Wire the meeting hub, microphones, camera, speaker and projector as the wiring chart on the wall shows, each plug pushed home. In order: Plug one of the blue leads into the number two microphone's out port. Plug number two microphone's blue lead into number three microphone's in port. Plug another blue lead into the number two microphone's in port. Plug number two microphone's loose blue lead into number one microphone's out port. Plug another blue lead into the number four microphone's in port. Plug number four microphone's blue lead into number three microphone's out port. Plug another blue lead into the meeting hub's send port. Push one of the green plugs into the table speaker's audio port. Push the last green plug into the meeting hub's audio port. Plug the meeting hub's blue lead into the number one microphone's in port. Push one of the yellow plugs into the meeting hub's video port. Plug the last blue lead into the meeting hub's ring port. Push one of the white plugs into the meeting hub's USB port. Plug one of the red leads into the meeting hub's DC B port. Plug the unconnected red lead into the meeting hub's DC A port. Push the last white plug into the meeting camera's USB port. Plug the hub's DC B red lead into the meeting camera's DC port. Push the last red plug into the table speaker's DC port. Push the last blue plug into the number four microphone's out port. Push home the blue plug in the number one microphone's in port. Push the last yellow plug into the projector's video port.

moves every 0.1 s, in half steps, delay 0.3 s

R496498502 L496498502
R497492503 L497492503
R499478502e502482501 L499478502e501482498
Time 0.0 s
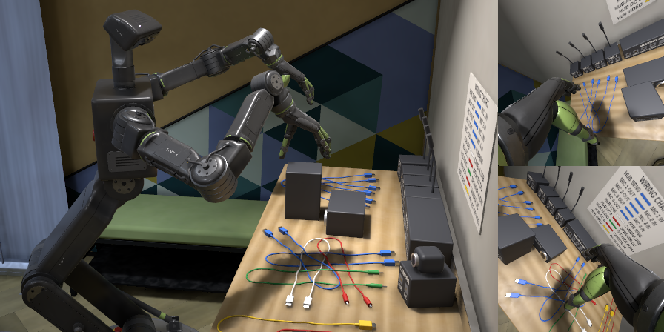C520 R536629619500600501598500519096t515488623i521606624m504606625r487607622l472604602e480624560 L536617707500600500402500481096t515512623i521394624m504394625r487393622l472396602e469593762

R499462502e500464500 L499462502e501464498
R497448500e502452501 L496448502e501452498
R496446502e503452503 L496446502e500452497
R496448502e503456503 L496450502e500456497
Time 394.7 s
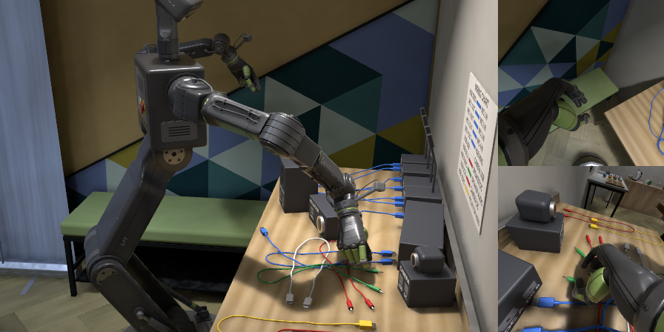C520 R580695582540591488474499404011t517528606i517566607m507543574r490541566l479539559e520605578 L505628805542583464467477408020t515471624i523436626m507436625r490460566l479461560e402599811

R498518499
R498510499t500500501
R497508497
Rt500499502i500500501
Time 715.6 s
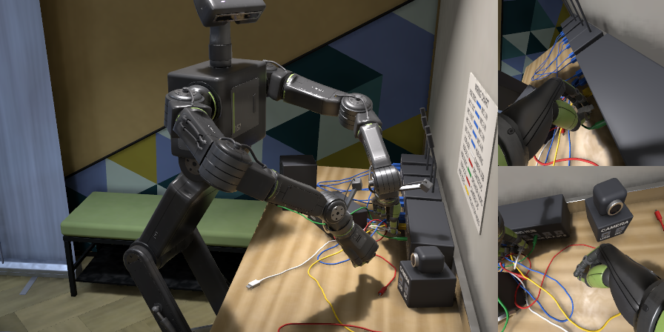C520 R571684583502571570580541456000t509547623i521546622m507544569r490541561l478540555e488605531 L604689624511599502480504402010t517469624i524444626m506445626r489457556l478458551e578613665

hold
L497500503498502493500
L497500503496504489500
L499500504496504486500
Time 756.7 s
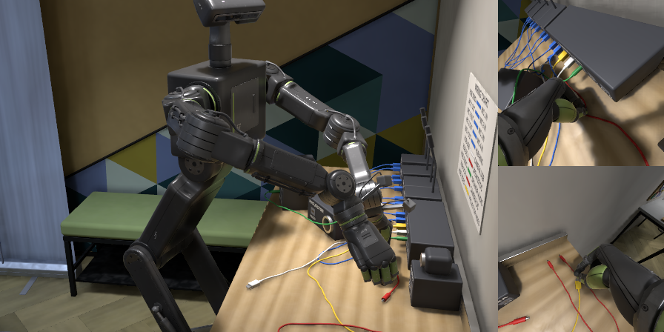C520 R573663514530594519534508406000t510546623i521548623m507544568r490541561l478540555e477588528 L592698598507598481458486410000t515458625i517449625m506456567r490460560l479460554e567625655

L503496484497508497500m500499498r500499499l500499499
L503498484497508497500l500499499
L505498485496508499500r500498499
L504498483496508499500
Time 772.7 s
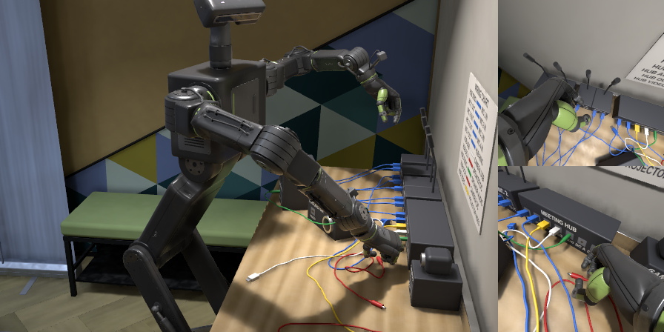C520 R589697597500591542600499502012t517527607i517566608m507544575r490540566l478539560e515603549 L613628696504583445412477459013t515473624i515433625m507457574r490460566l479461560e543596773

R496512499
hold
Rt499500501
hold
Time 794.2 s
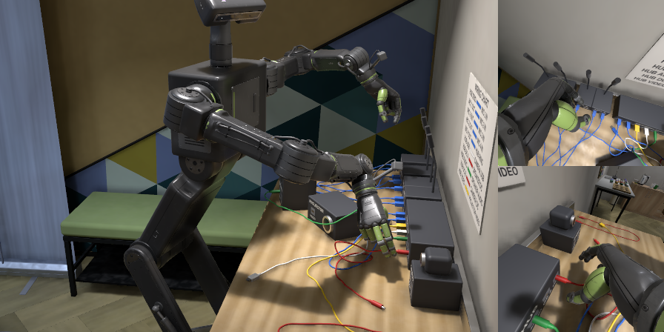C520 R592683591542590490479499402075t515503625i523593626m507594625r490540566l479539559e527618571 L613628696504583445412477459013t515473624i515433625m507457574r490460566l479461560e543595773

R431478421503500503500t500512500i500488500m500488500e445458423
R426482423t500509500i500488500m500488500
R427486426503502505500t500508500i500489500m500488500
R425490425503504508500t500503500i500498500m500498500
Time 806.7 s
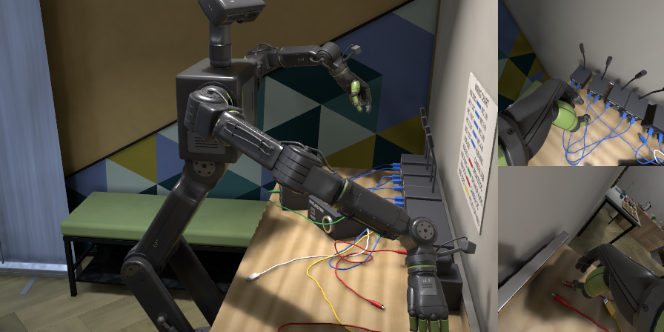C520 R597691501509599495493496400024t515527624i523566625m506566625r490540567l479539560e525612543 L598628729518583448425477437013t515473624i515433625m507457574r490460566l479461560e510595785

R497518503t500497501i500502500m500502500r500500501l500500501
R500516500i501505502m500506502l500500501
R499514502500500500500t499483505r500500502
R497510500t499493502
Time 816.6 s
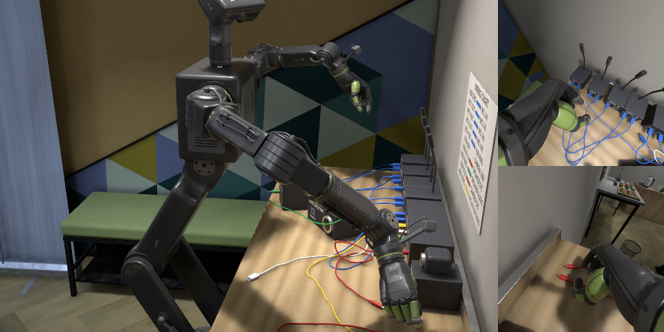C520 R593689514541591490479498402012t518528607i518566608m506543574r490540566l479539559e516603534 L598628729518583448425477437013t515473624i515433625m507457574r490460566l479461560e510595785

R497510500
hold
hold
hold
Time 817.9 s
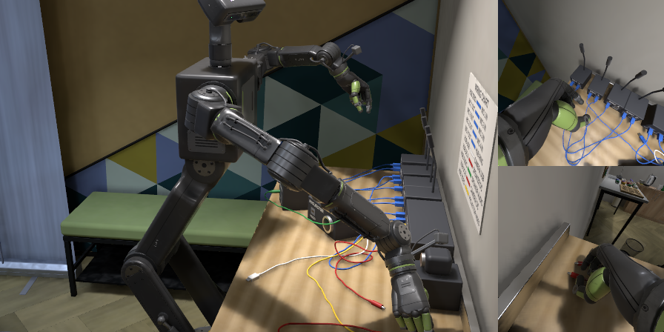C520 R600697513540591490478498402001t518535604i519559606m506543572r490540565l479539558e523609540 L598628729518583448425477437013t515473624i515433625m507457574r490460566l479461560e510595785

R496516502
R496516499502500501500i499502501
hold
hold
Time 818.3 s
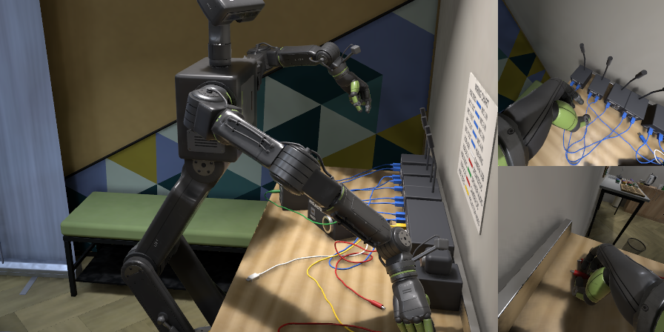C520 R601700513542590488478498402008t518530607i518563607m506543574r490540566l479540559e525613543 L597628729519583448425477438013t515473624i515433625m507457574r490460566l479461560e510595785

hold
Rt499499501
hold
hold
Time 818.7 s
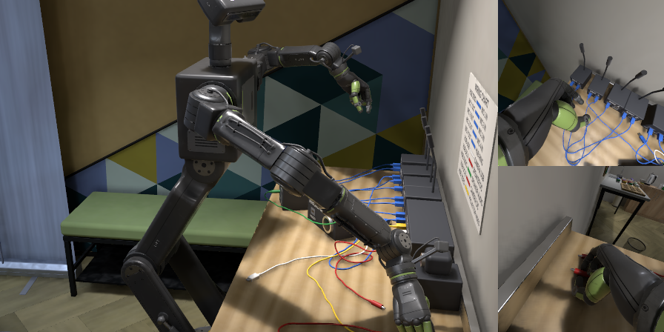C520 R601702513541590489478498402008t518530606i518564608m506543574r490540566l479540559e525614543 L598628729518583448425477438013t515473624i515433625m507457574r490460566l479461560e511595785

Rt499499501
Rt499504501i500495500
hold
R494502495
Rt499503500i500495500
Ri501495500
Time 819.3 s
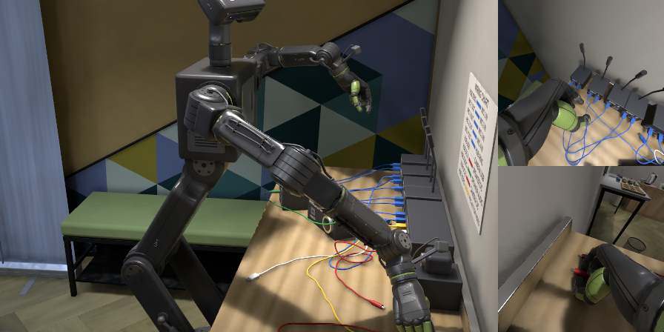C520 R601702513541590489478499402008t518530606i518564608m506543574r490540566l479540559e525614543 L598628729518583448425477438013t515473624i515433625m507457574r490460566l479461560e510595785

Rt499498500i501495500
Rt500501499i501497498
R496502499t500508496i501493495m500500498r500500498l500500498
Rt501515493i502488492m500500497r500500497
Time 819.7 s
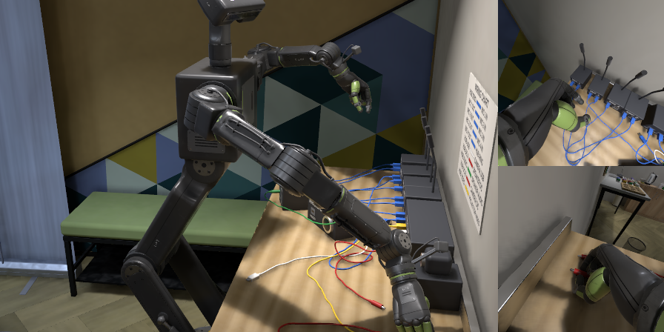C520 R601702513541590489478499402001t518534606i518558608m506543574r490540566l479540559e525614543 L598628729518583448425477437013t515473624i515433625m507457574r490460566l479461560e510595785

Rt501515492i503487491m500500497l501500497
Rt501516492i503485492m500500497r500500497
Ri502485491m500500497r500500497l501501498
Rt501514493i503487493m500500497l500500498
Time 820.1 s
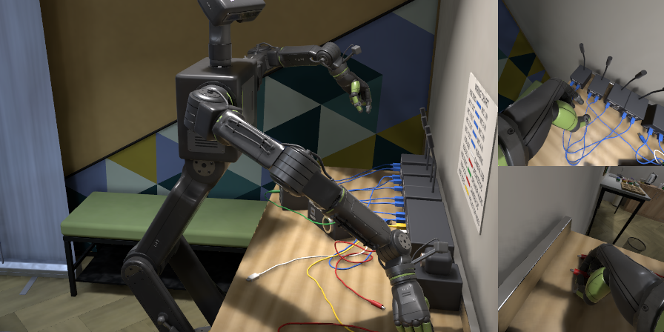C520 R601702513541590489478499402000t519535605i519556607m506543572r490540564l479540558e525614543 L598628729518583448425477438013t515473624i515433625m507457574r490460566l479461560e510595785

Rt501516491i503485491m500500497r500500497l500500498
Rm500500497l500500498
R496492499m500500497r500501497l500501498
R493474502m500500497l500501498
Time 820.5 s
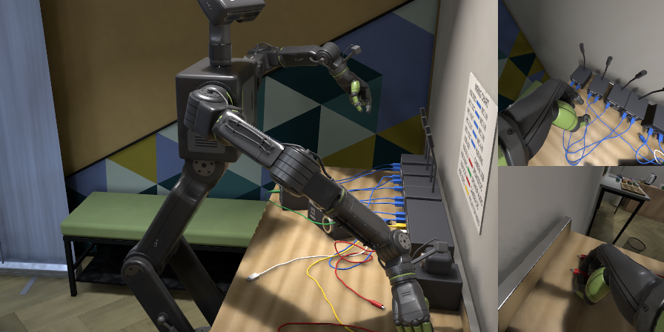C520 R600702513541590489478498402000t519535605i519556607m506543568r491540561l479540555e525614543 L598628729518583448425477438013t515473624i515433625m507457574r490460566l479461560e510595785

R484450510498496499500t501514492i502487492m500501498r499501498l500501498
R466430521497492497500t501510495i502491495m500501498r499501498
R450422533495488496500t501508496i501493496m500501499l500501499
R439426545494484495500t501510495i500491494m500501499r500501499e441444455
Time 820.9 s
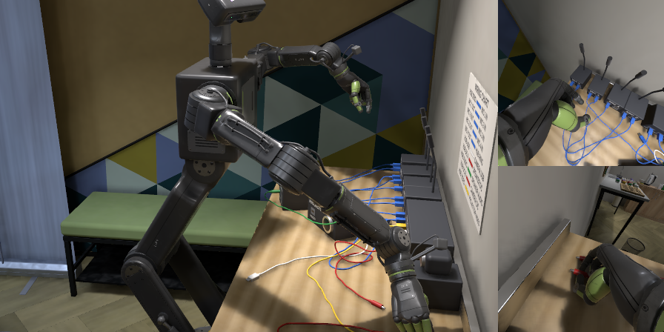C520 R600698513541590489478498402000t518535606i519556608m506543564r491541558l479541552e524612542 L598628729518583448425477437013t515473624i515433625m507457574r490460566l479461560e510595785

R439438561495486496500t501511494i500489494r500502499e454456468
R446452580500490497500t502513493i502488493
R461468594504494498500t502515492i503487492
R472480603507496501500t502516491i503486491
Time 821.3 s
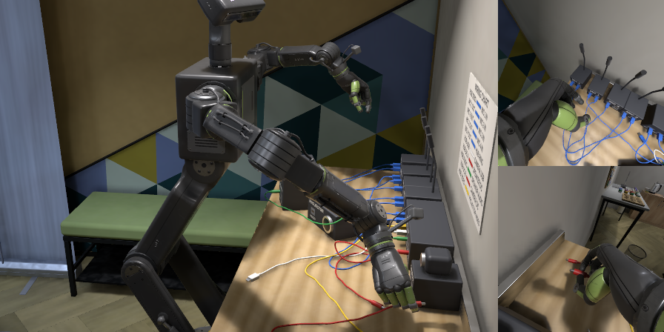C520 R589683521545589489488495401000t518535606i519556608m506545562r490542556l478542551e513600532 L598628729518583448425477438013t515473624i515433625m507457574r490460566l479461560e510595785

R479488606510500504500
R482494609511502502500
R485498609511502502500e549506532
R488502609511504502500t502514492i503487492e555504537
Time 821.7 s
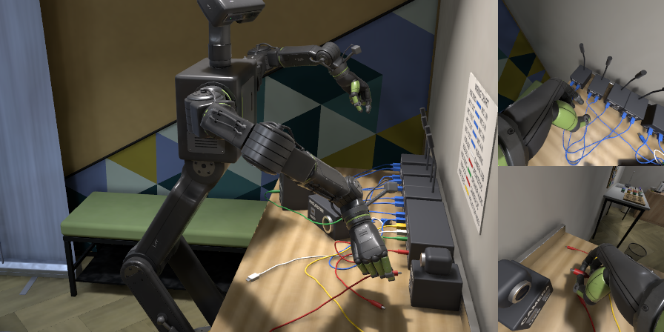C520 R581677542546589494492498400000t518535606i519556608m506545562r490543555l478542551e510596530 L598628729518583448425477437013t515473624i515433625m507457574r490460566l479461560e510595785

R492504607510504504500t501510495i501491495
R495506610510504504500t501507497i501494497
R501508609509506502500
R506512606506506502500
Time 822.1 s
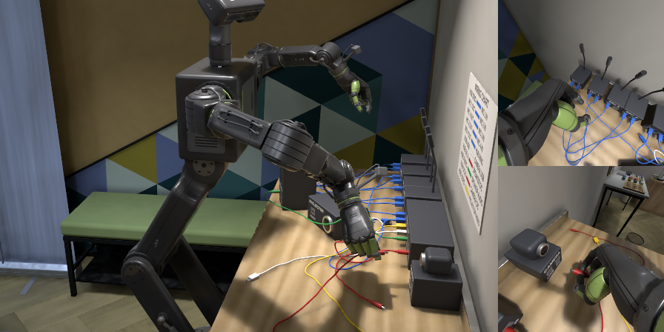C520 R579677565544590500489505401000t518535606i519556608m506545562r490543555l478542551e520597536 L598628729518583448425477437013t515473624i515433625m507457574r490460566l479461560e510595785

R516520604502506501500t501507496
R528530599494508500500
R536542581492508501500
R535552560492506501500
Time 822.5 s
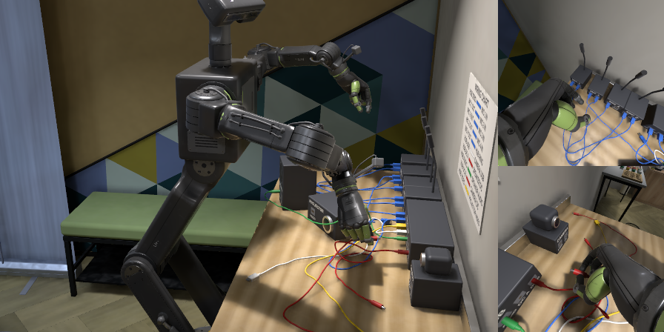C520 R580679589543590503485510402000t518535606i519556608m506545562r490543555l478542551e534602549 L598628729518583448425477437013t515473624i515433625m507457574r490460566l479461560e510595785

R525550532t501508496i501493496
R515540513498500499500t501510495i502491495
R506524500t501511494i502490494
R500510500t500508497i502492496
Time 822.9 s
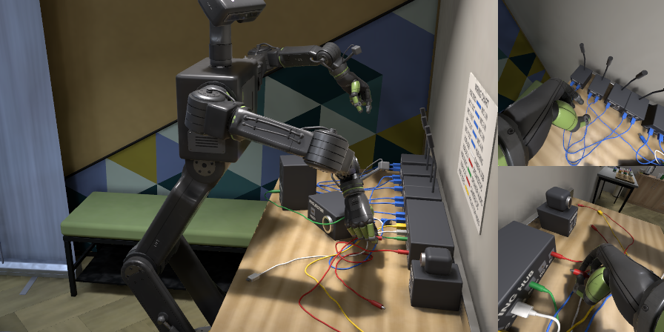C520 R588689605541591495480504402001t518535606i519556608m506545562r490543555l478542551e545612570 L598629729518583448425477437013t515473624i515433625m507457574r490460566l479461560e510595785

R498500499500500500500
R498498499
hold
hold
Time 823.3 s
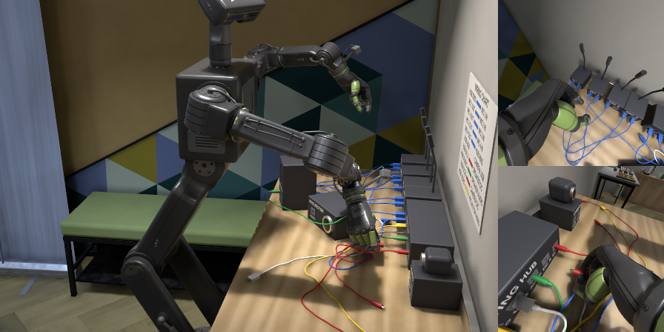C520 R589694606542591495480504402000t518535606i519556608m506545562r490543555l478542551e545616574 L598628729518583448425477438013t515473624i515433625m507457574r490460566l479461560e510595785

hold
hold
hold
R498498496
hold
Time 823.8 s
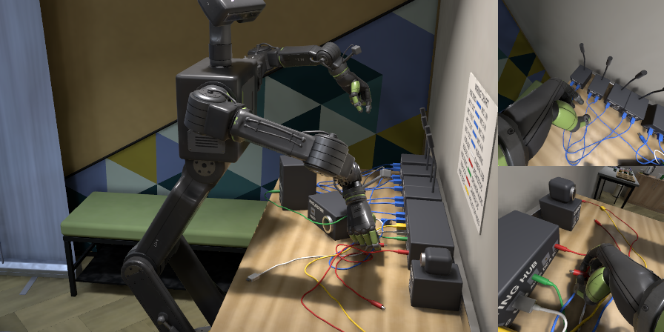C520 R589694606542591495480504402001t517535607i520556608m506545562r490543555l478542551e545616574 L598628729518583448425477437013t515473624i515433625m507457574r490460566l479461560e510595785

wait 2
R512496495503504500500t501512493i501488493m500500501r500500501
R528494492504508498500t502515491i502486491
R540492490507508498500i502485491
R543492490507508498500
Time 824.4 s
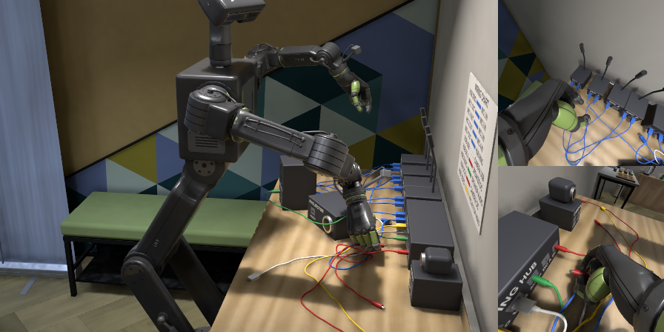C520 R589694605542591495480504402001t517535607i520556608m506545562r490543555l478542551e545616574 L598628729518583448425477438013t515473624i515433625m507457574r490460566l479461560e510595785

R536494489504506498500r500500499
R525496493
R512496495501500498500
hold
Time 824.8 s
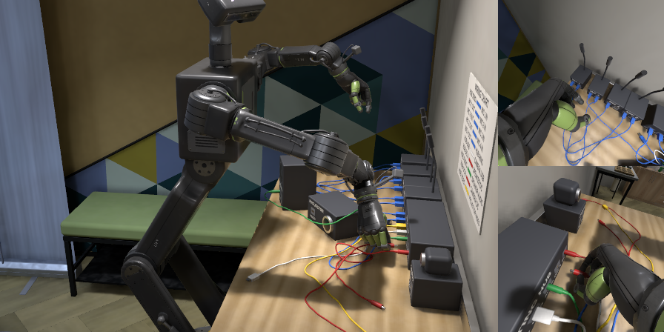C520 R597693604542591496474508404000t517535606i519555608m506545563r490543556l478542551e546615575 L598628729518583448425477437013t515473624i515433625m507457574r490460566l479461560e510595785

R498498499
hold
hold
hold
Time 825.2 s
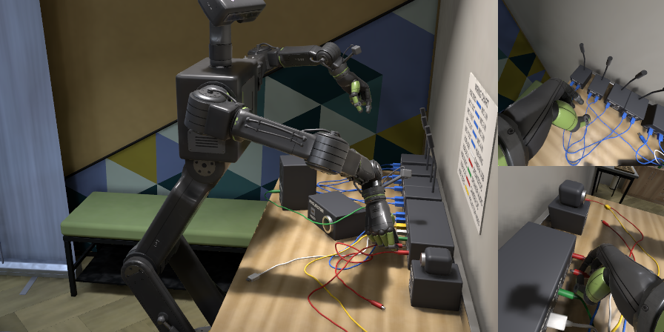C520 R601693603543590496473509404000t518535606i519555608m506545563r490543556l478542551e546615576 L598628729518583448425477438013t515473624i515433625m507457574r490460566l479461560e510595785

hold
R497500500
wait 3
R501498498
R503500497
R504500498
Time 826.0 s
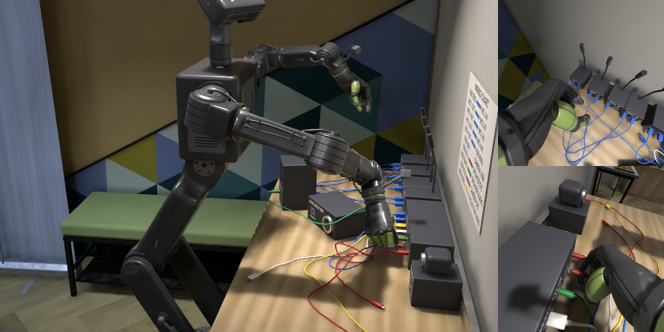C520 R601693603543590496473509404000t518535606i519555608m506545563r490543556l478542551e546615576 L598628729518583448425477438013t515473624i515433625m507457574r490460566l479461560e510595785

R505500497
R507498495
Rt502517490i503484489m500500499
R507498495t502520488i504482487
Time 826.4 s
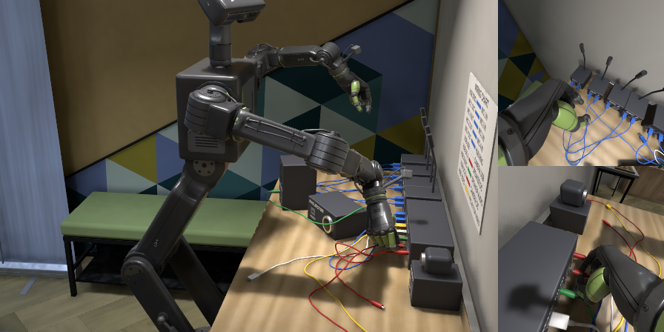C520 R602693603543590496473509404000t518535606i519555608m506545563r490543556l478542551e546615577 L598628729518583448425477437013t515473624i515433625m507457574r490460566l479461560e510595785

R508498494t503523485i505479484
R508498494t504525482i506477481
R505498494500498500500t504527480i506475479
Rt505530477i507473476
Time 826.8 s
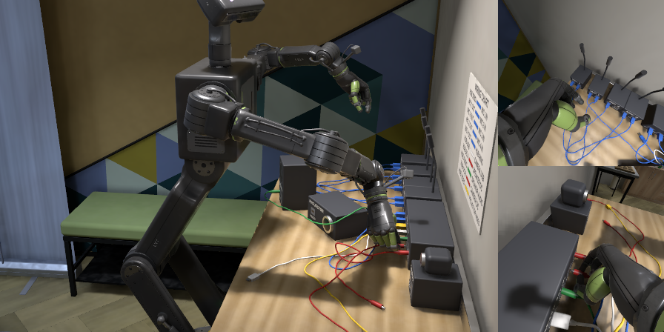C520 R602693603543590496473509404000t517535606i519555608m506545562r490543556l478542551e546615577 L598628729518583448425477438013t515473624i515433625m507457574r490460566l479461560e511595785

hold
Rt505529477
Ri507472475
hold
hold
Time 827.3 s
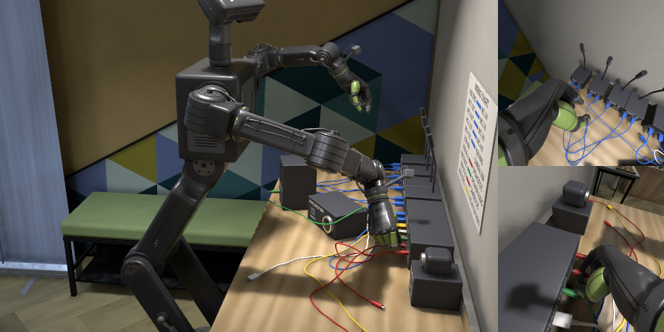C520 R603693603543590496473509404000t518536607i518556609m506545562r490543556l478542551e546615577 L598628729518583448425477437013t515473624i515433625m507457574r490460566l479461560e511595785

R502498491
R502496491
R502498489
R502500489
R501502490
R502504491
R502504494
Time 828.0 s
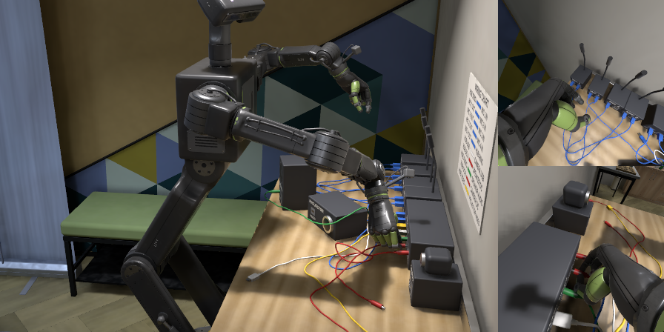C520 R603693603542590497474509404000t517536607i518556609m506545562r490543556l478542551e547615577 L598628729518583448425477438013t515473624i515433625m507457574r490460566l479461560e511595785

R502500494
hold
R502500491
hold
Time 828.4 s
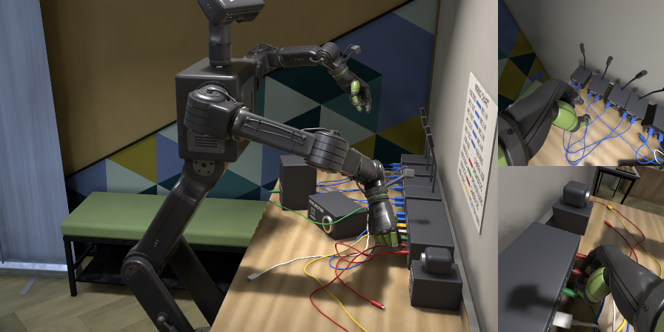C520 R603693603543590496474508404000t518536606i519556609m506545562r490543556l478542551e547615578 L598628729518583448425477437013t515473624i515433625m507457574r490460566l479461560e511595785

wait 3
R502498491
R504496490
hold
hold
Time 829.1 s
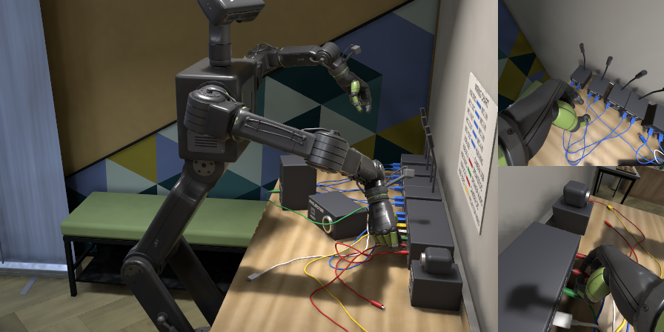C520 R603693603542590496474509404000t517536606i518556609m506545562r490543556l478542551e547615577 L598628729518583448425477438013t515473624i515433625m507457574r490460566l479461560e511595785

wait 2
R504496490
hold
R506494490
hold
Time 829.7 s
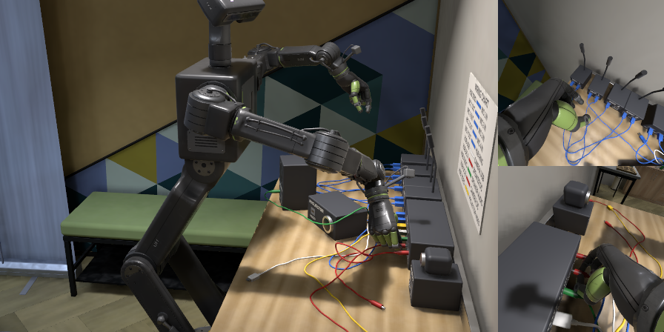C520 R603693603542591497474509404000t517536607i518556609m506545562r490543556l478542551e547615577 L598628729518583448425477438013t515473624i515433625m507457574r490460566l479461560e511595785

hold
hold
hold
hold
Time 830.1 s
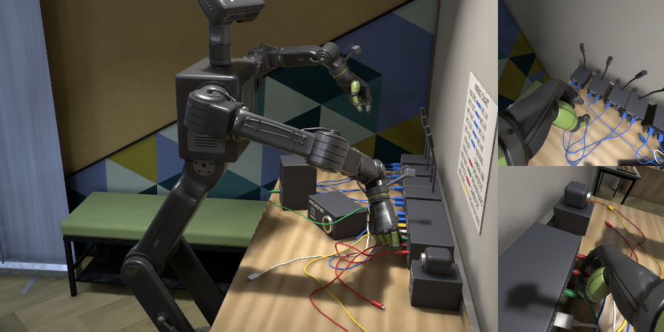C520 R604693603542591497474509404000t517536607i518556609m506545562r490543556l478542551e547615577 L598628729518583448425477438013t515473624i515433625m507457574r490460566l479461560e511595785

R504496490501506498500
R505496491500508500500t506531473i508471471
R506496490498508499500i508470471
R506496490498508499500t507531473i508470470
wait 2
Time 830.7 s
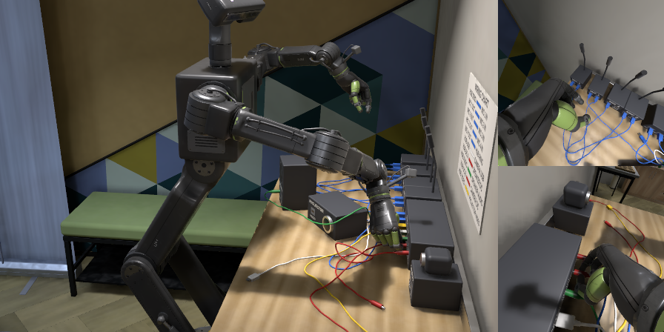C520 R604692603542591496472509404000t516536607i518556609m506545562r490543556l478542551e547615578 L598628729518583448425477438013t515473624i515433625m507457574r490460566l479461560e511595785

hold
R506496490500506497500
R508496488500508497500
R510496488500508500500
